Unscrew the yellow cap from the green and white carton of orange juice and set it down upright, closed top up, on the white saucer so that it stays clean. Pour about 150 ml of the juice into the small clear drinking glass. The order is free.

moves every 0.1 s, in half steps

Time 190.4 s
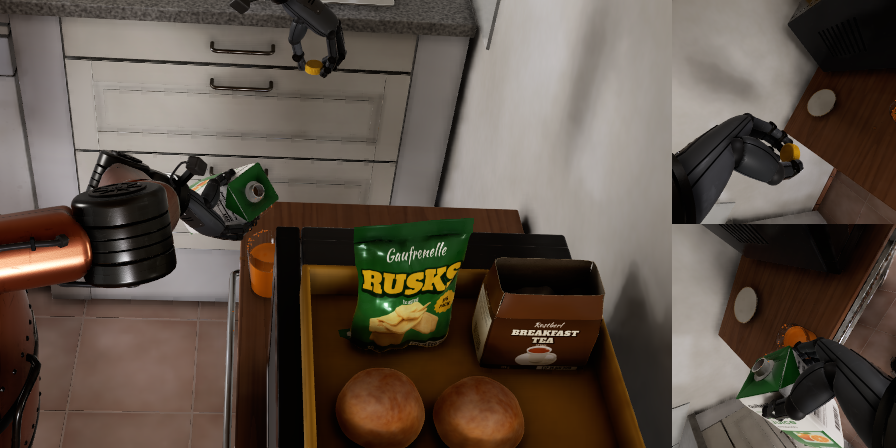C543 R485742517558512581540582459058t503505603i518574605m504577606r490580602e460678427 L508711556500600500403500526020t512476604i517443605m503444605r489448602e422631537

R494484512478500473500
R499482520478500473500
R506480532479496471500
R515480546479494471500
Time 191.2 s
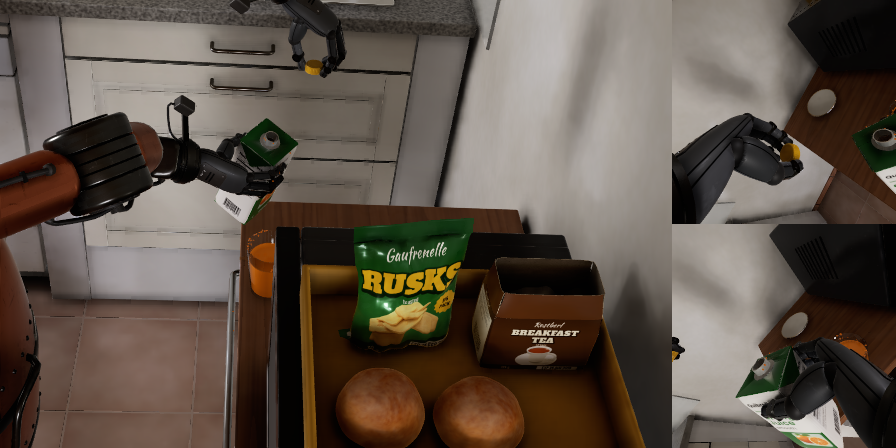C543 R492736537556513581573539443058t504504604i518574605m503577606r490579602e449677452 L508711556500600500403500526020t512476604i517443605m503444605r489448602e422631537

R538492544481490470500t510544489i499473496r500494500
R542500533481490472500t510545488i499472496m500479497
R545508521481490472500t509546487i499471495
R545512514482492473500r500494501
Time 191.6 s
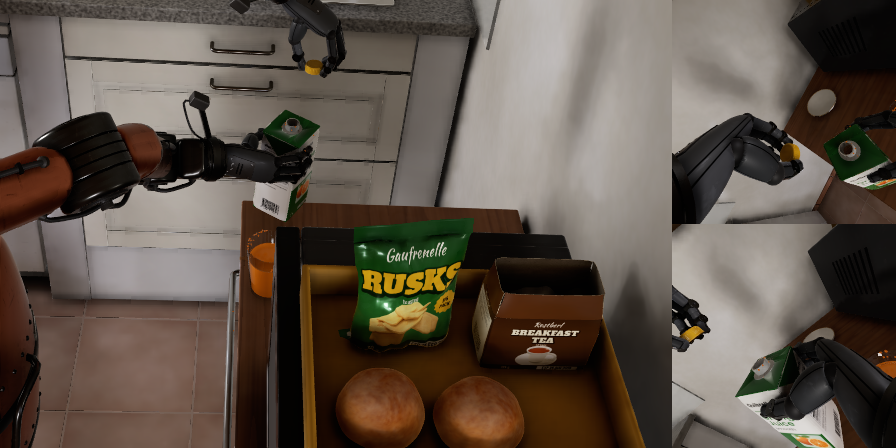C543 R502737544553514584583513445058t505504604i517574605m503576606r489579602e444683460 L508711556500600500403500526020t512476604i517443605m503444605r489448602e422631537

R536516509486494479500
R527516505491494487500i500472495 Lt500488497m501505498
R517514502495496493500t508545488r501495500
R509508500
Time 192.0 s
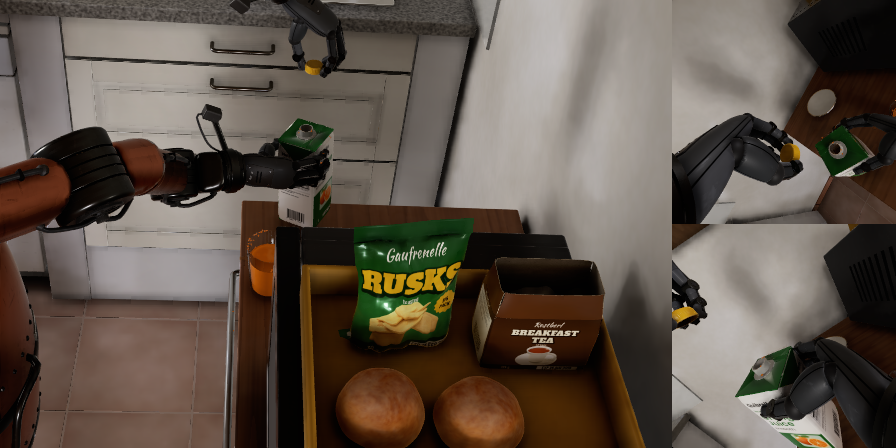C543 R507741545551514585585502448058t505504604i518574605m503576606r490578602e442691462 L508711556500600500403500526020t512477604i517444605m503444605r489448602e422631537

R503502499t507543490i500474496m501481497r501496500
Rt507541491i500475497m501482497
Rt507540491i500476497
Rt507539492i499477497
